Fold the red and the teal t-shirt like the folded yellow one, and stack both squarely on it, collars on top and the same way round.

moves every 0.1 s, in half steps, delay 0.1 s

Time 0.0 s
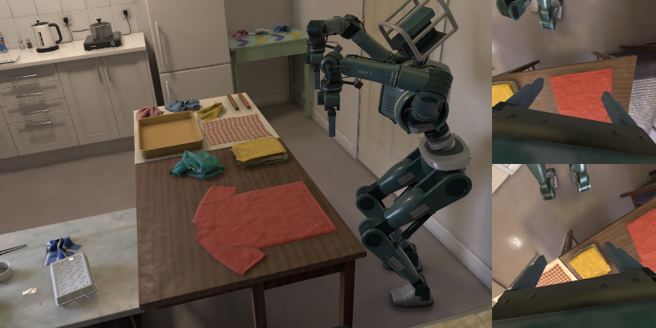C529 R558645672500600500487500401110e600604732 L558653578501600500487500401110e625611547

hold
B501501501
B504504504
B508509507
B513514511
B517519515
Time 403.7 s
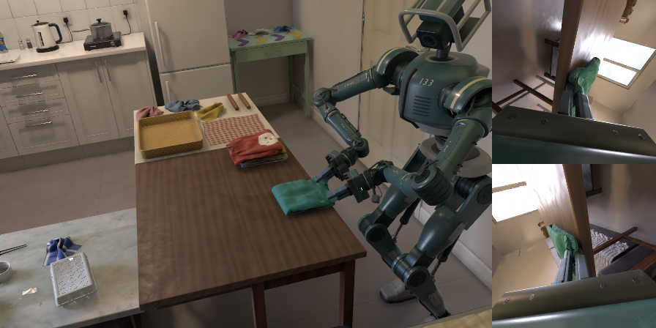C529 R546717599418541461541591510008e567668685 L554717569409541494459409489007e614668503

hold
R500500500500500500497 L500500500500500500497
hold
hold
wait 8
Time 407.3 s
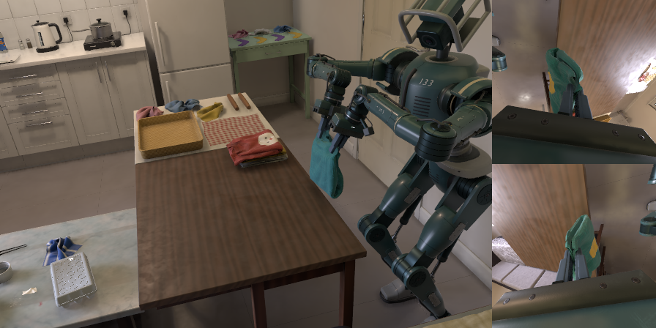C529 R552670601469592475590537523007e560630688 L559670571460591508410463477006e609630498

R519462509505500480500 L520462511507500479500e496472507
R522466511505500482500 L522468513505500480500e492482510
R524470512503500482500 L524470512504500484500e492488510
R525472514504500484500 L525470514504500484500e492488510
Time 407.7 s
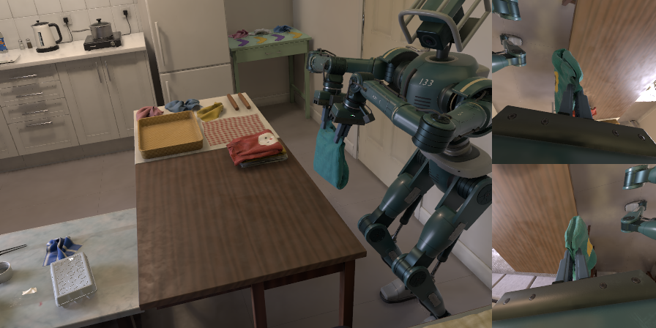C529 R557662603482596477594523524007e561627688 L564662574473596511406476476006e608625500

R526472518505500486500 L525474516502500485500
R526474518505500486500 L526476518503500487500
R526478518503500487500 L528478517503500487500
R526480518503500487500 L528478517505500486500
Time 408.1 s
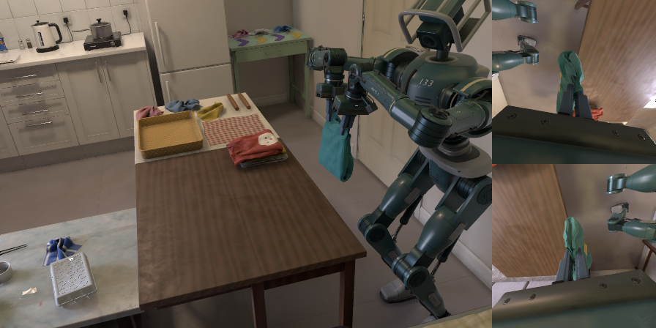C529 R562657606492598480596513524007e561624689 L570657577483598513404487476006e606622503

R526482520503500489500 L526480518503500489500
R526482518503500489500 L524484518503500489500
R525486516504500491500 L523486516504500491500
R523488515504500491500 L523488515502500491500
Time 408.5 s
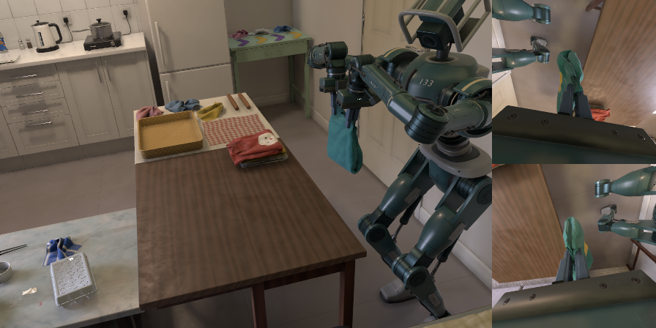C529 R568653610500598482597505524007e562623691 L575653581491598516403495476006e605621505

R520488513502500491500 L522490513502500491500
R516490512502500491500 L518490514502500493500
R508496508 L510494508501500496500
R503498503
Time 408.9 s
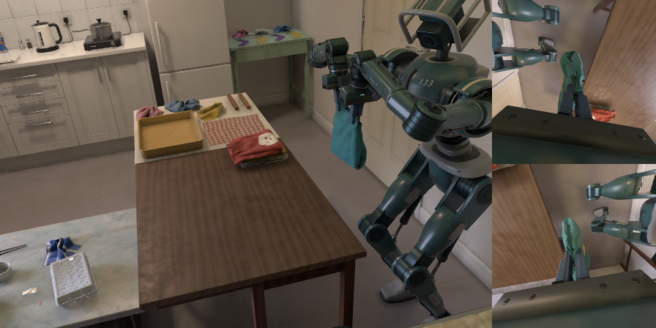C529 R571651613505598483597500524007e563623692 L578651583495598517403499476006e604619506

L500500500
hold
hold
hold
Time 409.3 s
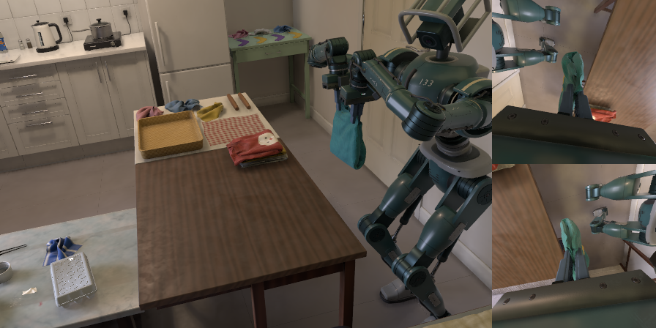C529 R571651613505598483597500524007e563623692 L578651583496599517403500476006e604619506

hold
hold
hold
hold
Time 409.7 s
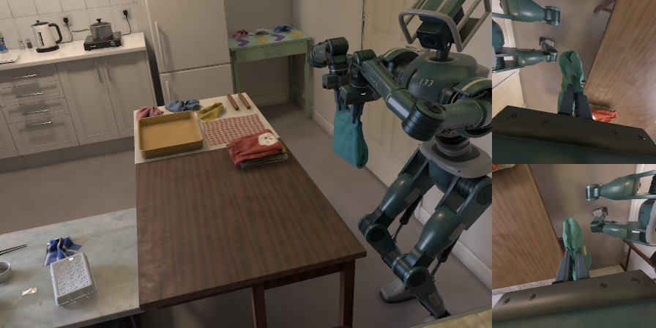C529 R571651613505598483597500524007e563623692 L578651583496599517403500476006e604619506

hold
hold
hold
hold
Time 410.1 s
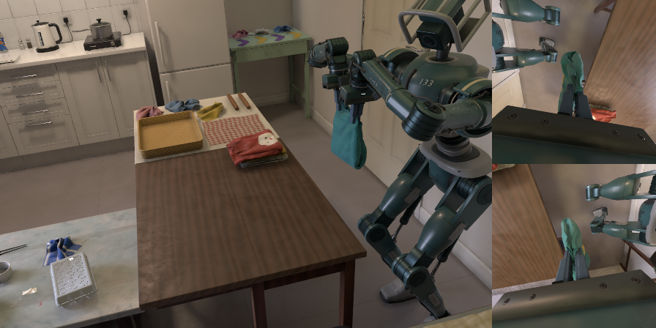C529 R571651613505598483597500524007e563623692 L578651583496599517403500476006e604619506

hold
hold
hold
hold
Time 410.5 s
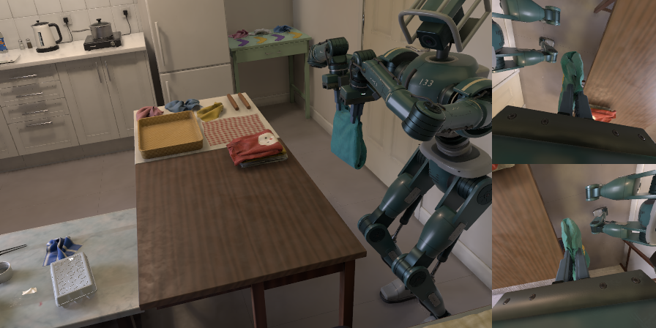C529 R571651613505598483597500524007e563623692 L578651583496599517403500476006e604619506

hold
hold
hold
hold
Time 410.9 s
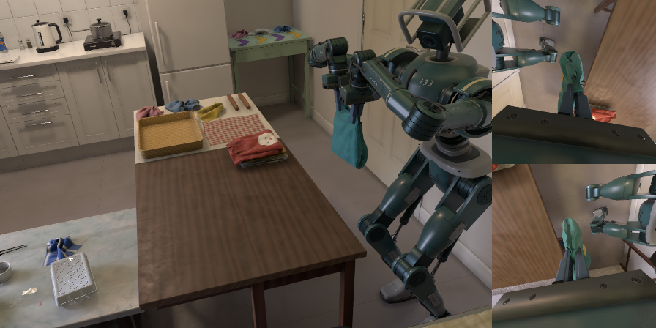C529 R571651613505598483597500524007e563623692 L578651583496599517403500476006e604619506

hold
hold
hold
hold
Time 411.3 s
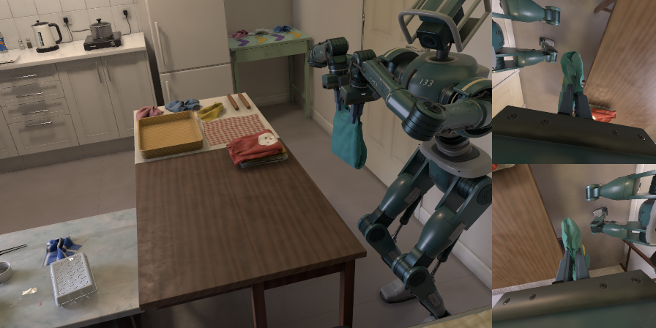C529 R571651613505598483597500524007e563623692 L578651583496599517403500476006e604619506

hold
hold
B501500500
B503497499
B506493498
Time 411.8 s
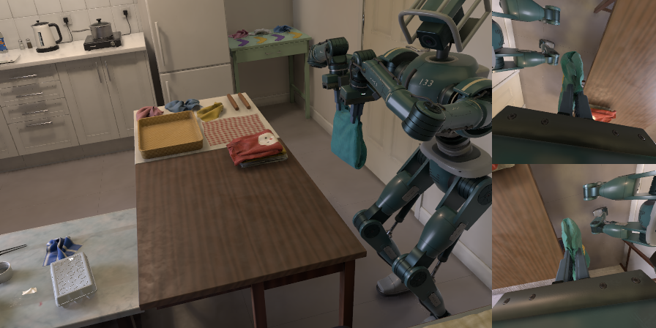C529 R571651613505598483597500524007e562623692 L578651583495599517403500476006e603619507

B509488497
B513484496
B516480495
B519476495
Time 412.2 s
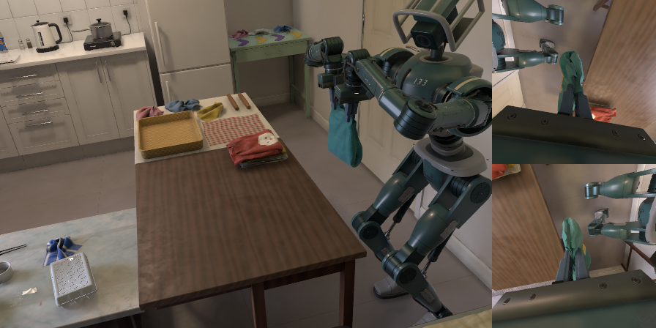C529 R565651618504598483597500523007e557623698 L572651588496599517403500477006e596619512

B521473494
B524470493
B526467492
B528465491
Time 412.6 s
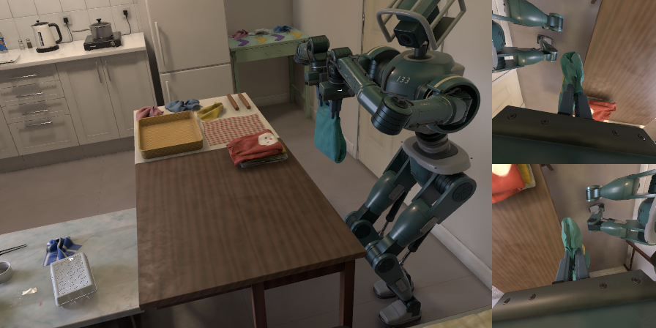C529 R553651629504598483598500522007e545623710 L560651599496599517402500479006e581619523

B529463491
B530462491
B531461491
B531461490
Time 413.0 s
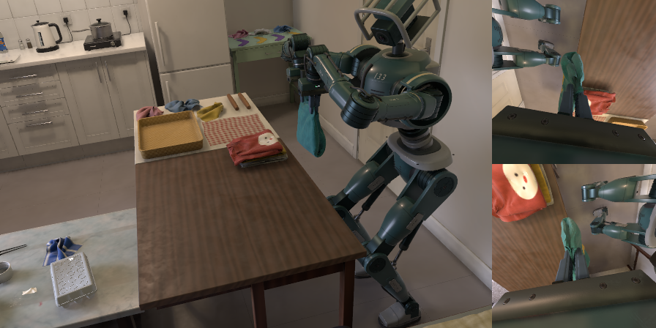C529 R538651644504598483598500519007e532623726 L543651614496599517402500481006e562619538

B531462490
B530463491
B529464492
B527466492
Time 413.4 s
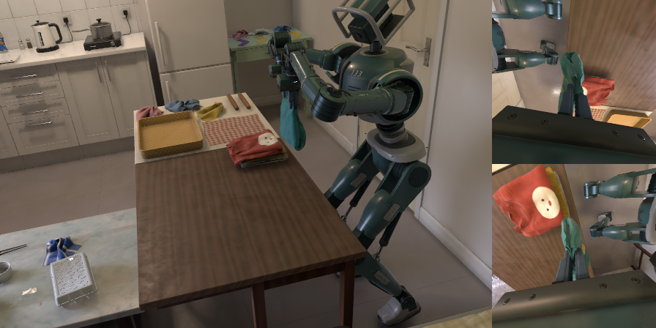C529 R522651660503598483599499516007e518623741 L526651630497599517401500484006e543619553

B525468492
B523470493
B521474494
B518478494
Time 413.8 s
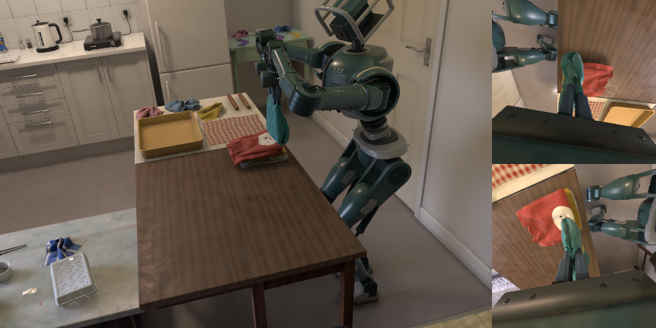C529 R508651675503598483599499514007e508623754 L512651645497599517401500486006e529619565

B514482495
B511486497
B508490498
B505494499
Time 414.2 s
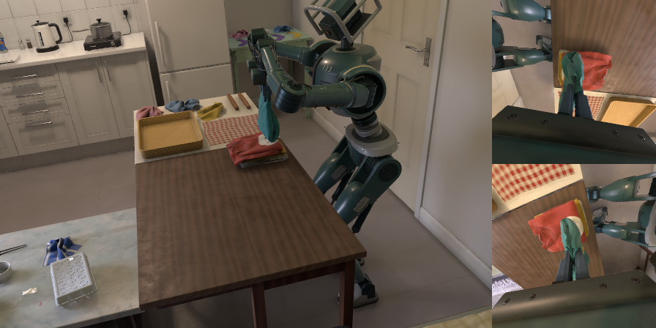C529 R502651681503598483599500513007e503623761 L506651651498599517401500487006e522619572

hold
hold
hold
hold
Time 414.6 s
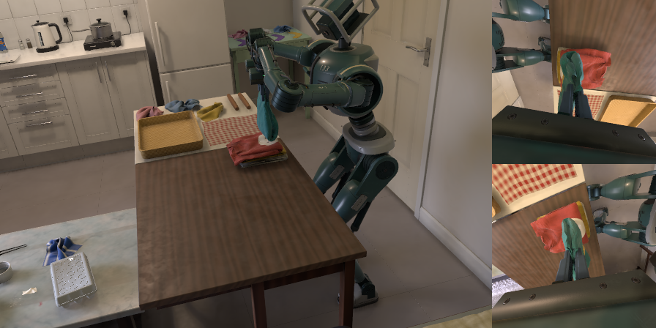C529 R502651681503598483599500513007e503623761 L505651651498599517401500487006e521619572

hold
hold
R502502501501498496500 L503502503501498496500
R504504505502498493500 L508504506502498493500
R504508507502496491500 L510508508502496491500
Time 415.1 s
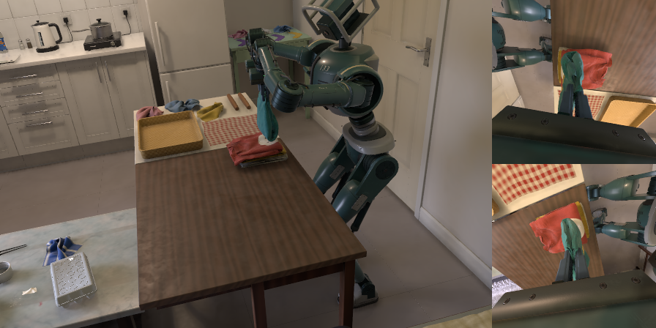C529 R502651682505598484599497514007e503623761 L506652652500598518401502486006e521620572

R507508509501496489500 L513508509503496489500
R509510510503494487500 L513510511503494487500
R509510512504494484500 L514510513502494485500
R509512512504494484500 L516512514504494484500
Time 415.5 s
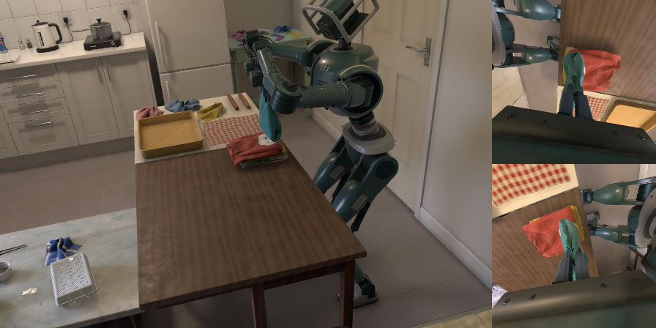C529 R504654684515598486598488518007e502626762 L509654654508598519402511482006e520622574

R509512512504494484500 L518512514503494482500
R511512511504492484500 L518512514503494482500
R509512512503492482500 L516512514503494482500
R509512512502494483500 L516512514504492484500
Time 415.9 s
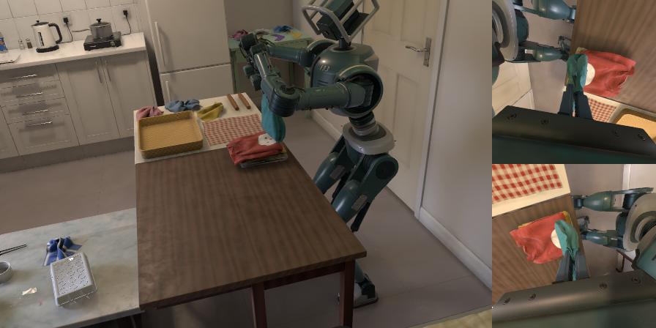C529 R506657687529595490594474523007e502629762 L513656658520595523406525478006e519625575

R509510512502494485500 L516512512504492484500
R509510510503494487500 L513510511505494486500
R507510509503496489500 L513510511503496487500
R506506507504496491500e501500504 L511508509501496489500
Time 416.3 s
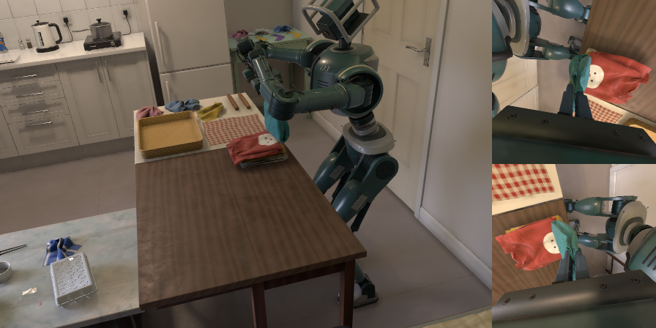C529 R507659689537593492591466525007e502631762 L515658660528593526409534475006e518628575

R506504507502496491500e504490505 L508506508502496491500
hold
hold
R500500500
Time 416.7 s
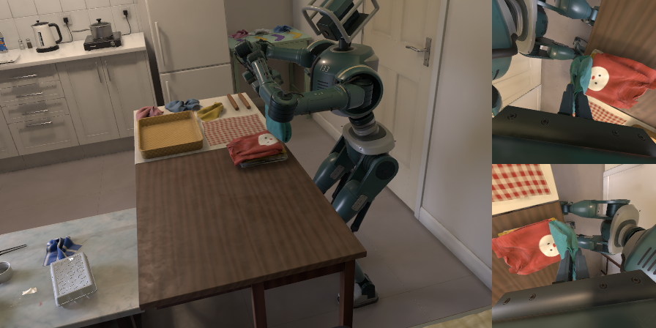C529 R508659690540591493589463526007e503630763 L517659661531591527411538474006e518630576

hold
hold
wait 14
R500502500502502499500 L498502499500502500500
R502506499501506498500 L495506497499506498500
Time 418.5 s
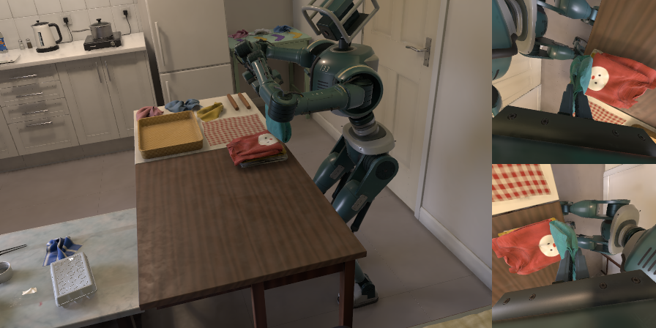C529 R508659690540591494589463526007e503630763 L516659661530591527411537474006e518630576

R501508498501508498500 L495508495501508498500
R502510499501508498500 L493510496501508498500
R502512499501508498500 L493510496501508498500
R500512500501506498500 L493512498499508498500
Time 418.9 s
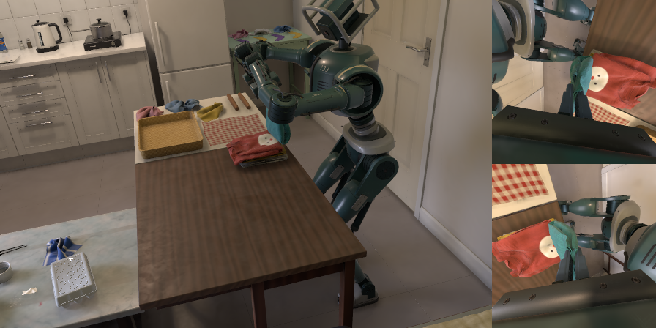C529 R509661689541591492590461520007e503631764 L515661660534591526410539480006e517632576

R498512499501504496500 L496514499501504496500
R498512499501502496500 L496514499
R498512499501500496500 L498510499501500496500
R498510499 L498508501
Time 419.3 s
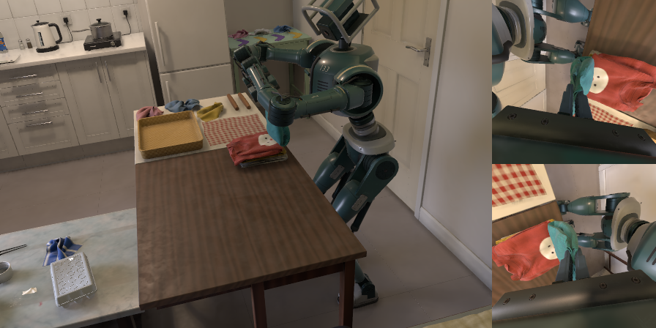C529 R508664689544590492589458518007e503633764 L514664660536590526411542482006e517634577

hold
L500502500
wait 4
L502500499
hold
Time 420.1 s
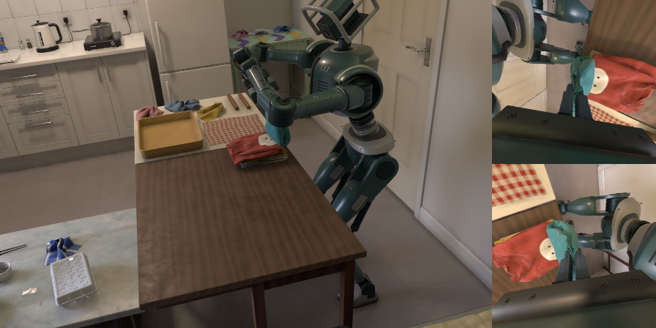C529 R508665689544589492589458518007e503633764 L514665660537589525411542482006e517634577

hold
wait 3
R496502499501500498500 L496500499501500498500
R489502499501500496500 L491500498501500496500
R487502497501500496500 L487502497501500496500e500496500
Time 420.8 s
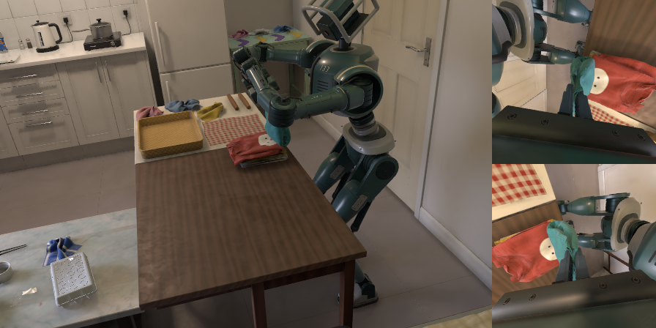C529 R507665689545589492588457518007e502633763 L514665659538589526411543482006e517635577

R487502497501500496500 L486502495501500496500
R486502495501500496500 L486504495501500496500
R484504496500500494500 L484506496501500496500
R484504496500500494500 L484504496500500494500
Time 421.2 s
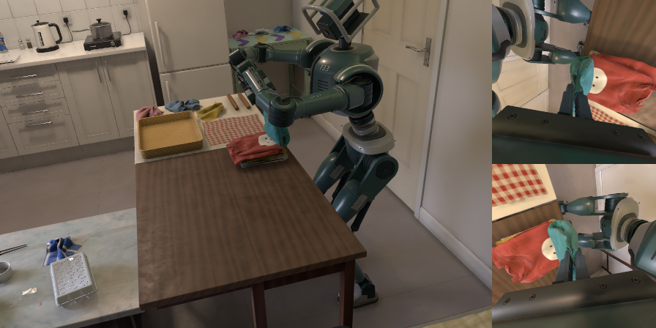C529 R504665688548588493587454518007e501634761 L511665659541587526413546482006e517635577

R484506494500500494500 L482504495500498494500
R482506495502500493500 L482506495502498493500
R480506495502500493500 L482508495502500493500
R480506495500500494500 L482508495502500493500
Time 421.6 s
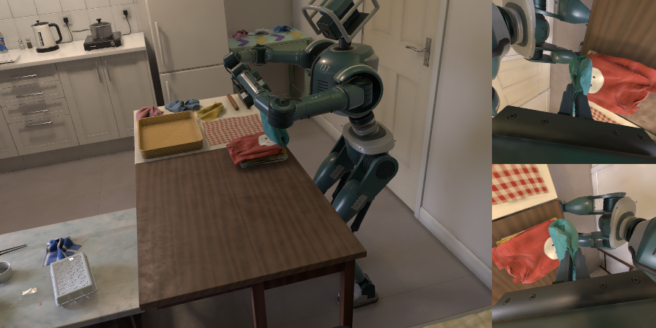C529 R500667687552585493585450518007e500635758 L507667658545585528415550482006e516637578

R480508495500500494500 L480508495500500494500
R481510493502500493500 L480508495500500494500
R481510493502500493500 L480510495502500491500
R480512495502498493500e494482485 L482512495502498493500e497506505
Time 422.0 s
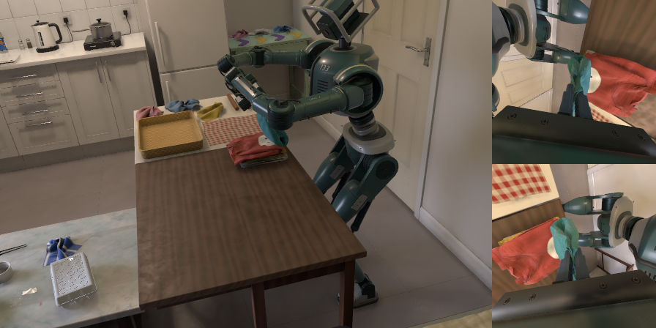C529 R496668686556583494582445517007e498637754 L503668657549583528418554482006e516638579

R480514495500498494500e493482483 L482514495500498494500e499510504
R479514493500500494500e493492481 L481514493500498494500e498512507
R479516493502498493500e492498479 L482516495502500493500e498510507
R479518493502498493500e491496475 L479518493502500493500
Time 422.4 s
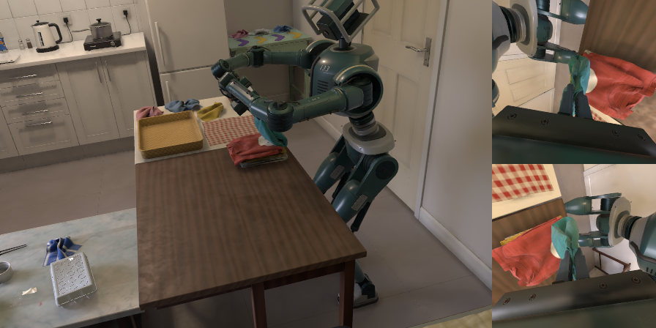C529 R492671685560580495579441517007e497634750 L499671655553580530421559482006e515641581

R479518493500500494500e495496481 L482518495500498494500
R482520495501500496500e493506481 L482520495500498494500
R482520495503498495500e492514477 L484522494501498496500
R482518495502498493500e491508475 L484518494503498495500
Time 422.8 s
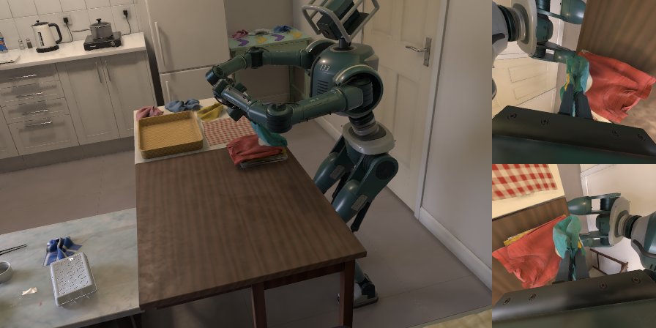C529 R488675683564577497576438518007e495635746 L495675654556577531424563482006e515642583

R484520496502500493500e495504481 L486520495502498493500
R484518496501500496500e495498483 L484518496
R486520495501498496500e494498479 L486520495501500496500
R486518495e494500479 L488518495
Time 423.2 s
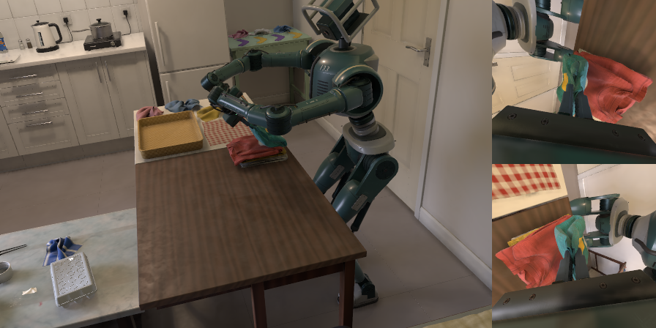C529 R484679682567574498573434517007e494635741 L491679653558574533427566482006e514645584

R486518495 L489518497499498498500
R486518495499498498500 L489518497499498498500
R489518497 L489518497
R491516496 L491518496
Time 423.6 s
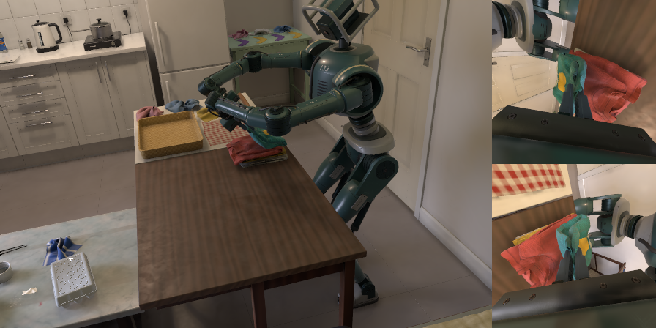C529 R481683682568573499572433518007e493637737 L489683652560573533428567482006e514647586

R491516496502500499500 L491516498499498498500
R491516496 L491514498
R491514498499498498500 L493514498501498498500
R492512500499498498500 L495514497
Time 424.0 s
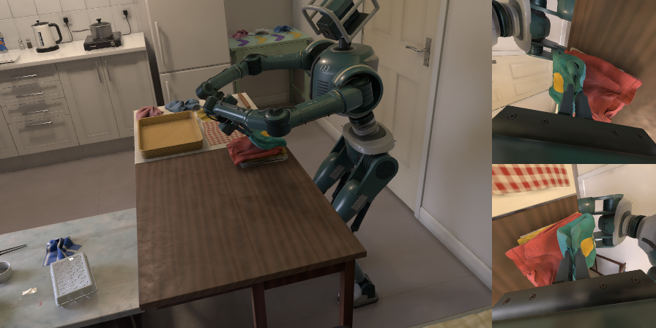C529 R479687681569573500571432518007e493639734 L487687652560573534429568481006e514648587

R493512498 L496512499
R495512497 L496510499
R496510499 L496510499
hold
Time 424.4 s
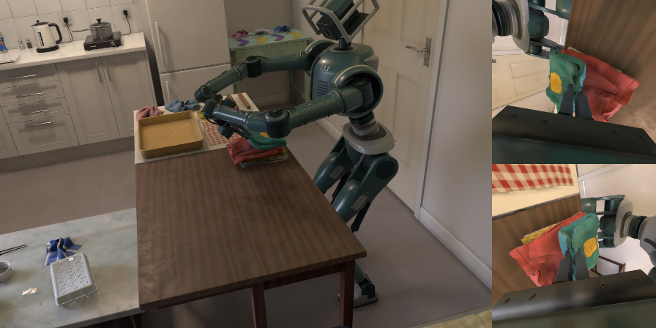C529 R478689681569572500571432519007e493640732 L486689652560572534429568481006e514649588

hold
R500500500
R500500500499500498500
hold
hold
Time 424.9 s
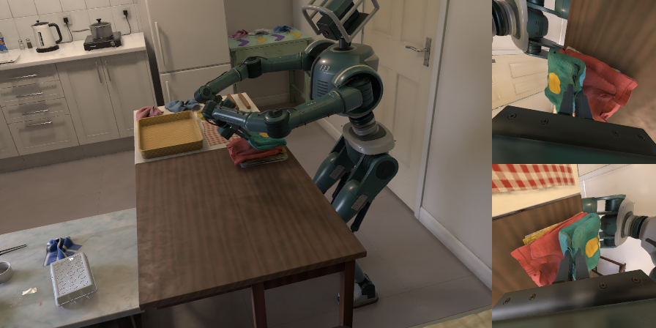C529 R478690681570572500570432519007e493641732 L486690652560572534429568481006e513649588

L499500498
hold
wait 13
R498504499 L498504501499500498500
R498508499502498499500 L496508499
